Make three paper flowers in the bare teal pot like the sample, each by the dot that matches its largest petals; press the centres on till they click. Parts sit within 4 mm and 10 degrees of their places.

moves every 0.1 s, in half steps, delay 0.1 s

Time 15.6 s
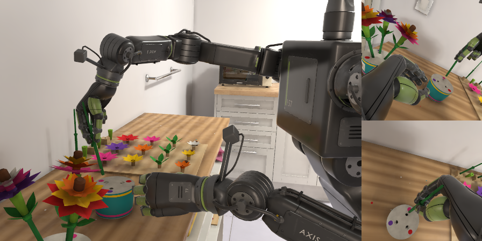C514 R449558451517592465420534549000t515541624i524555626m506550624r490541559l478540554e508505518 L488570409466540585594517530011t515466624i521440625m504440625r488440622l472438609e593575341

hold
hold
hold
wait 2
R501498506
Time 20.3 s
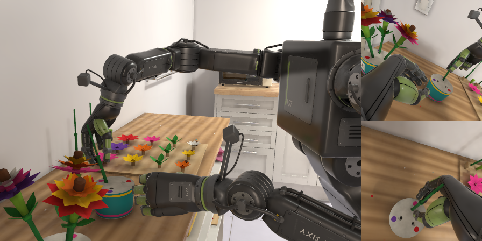C514 R453570448521591463421538548024t515528624i524567626m506568625r491541562l479538557e507511517 L488570409466540585594517530011t515466624i521440625m504440625r488440622l472438609e593575341

R508490517r499500502
R514484534l500500501
R524476557500498502500r500500502l500500501
R534474576502498504500
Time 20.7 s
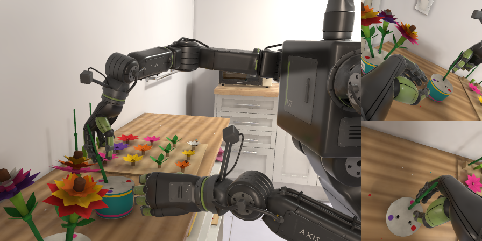C514 R454568451521591463421538548023t515528624i524566625m506566625r490541564l479539558e508510521 L488570409466540585594517530011t515466624i521440625m504440625r488440622l472438609e593575341

R536478591501496508500
R533484598501494508500
R529490604501494508500
R520492605503496508500r500499501
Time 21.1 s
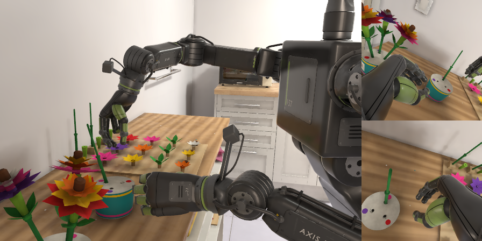C514 R460564469517592465418533547023t515528624i524566625m506566625r490541565l479539559e515508540 L488570409466540585594517530011t515466624i521440625m504440625r488440622l472438609e593575341

R512496606503496510500
R504498607501494510500
R496500608501494508500
R490498606503494508500 L502498500
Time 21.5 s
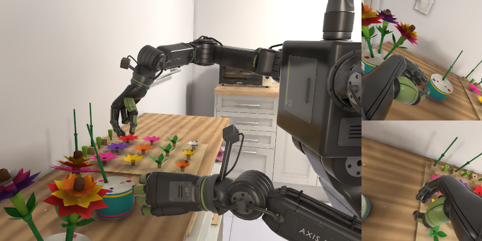C514 R462563493511594467414526544023t515528624i524566625m506566625r490540566l479539559e527509558 L488570409466540585594517530011t515466624i521440625m504440625r488440622l472438609e593575341

R482500605503496510500e551502544
R476502602503496510500
R469502599503496510500
R465504597503496510500
